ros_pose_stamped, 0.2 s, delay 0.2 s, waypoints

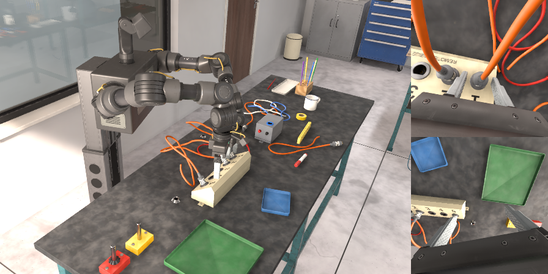R 563 -387 290, 0 0 -100, 0 -100 0, 110. L 554 28 85, -4 2 -100, 35 94 0, 54. Base. Camera 727 -1525 1091, -17 84 -51, 97 22 4
right_pose: {position: {x: 0.5631, y: -0.3866, z: 0.2897}, orientation: {x: -1.000, y: 0.000, z: 0.000, w: 0.000}}
right_gripper: {position: 0.1100}
left_pose: {position: {x: 0.5545, y: 0.0280, z: 0.0848}, orientation: {x: -0.179, y: -0.984, z: -0.006, w: 0.022}}
left_gripper: {position: 0.0541}
base: {forward: 0.0000, left: 0.0000, turn_left: 0.000}

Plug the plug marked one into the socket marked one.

right_pose: {position: {x: 0.5631, y: -0.3875, z: 0.2894}, orientation: {x: -1.000, y: 0.000, z: 0.000, w: 0.000}}
left_pose: {position: {x: 0.5575, y: 0.0265, z: 0.1201}, orientation: {x: -0.176, y: -0.984, z: -0.009, w: 0.025}}
base: {forward: 0.0005, left: 0.0000, turn_left: -0.001}
